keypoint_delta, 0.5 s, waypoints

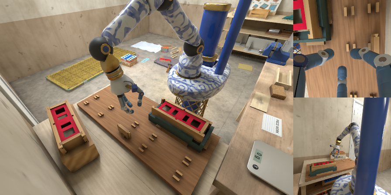R -61 402 415, 34 94 -8, -92 31 -25, 33, tips 0 -25 146, 21 12 146, -21 12 147. Base. Camera 544, -1 65 76, 100 1 0

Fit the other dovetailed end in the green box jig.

R496510435420529547435499493t500500500i500500500m500500499 B500500500
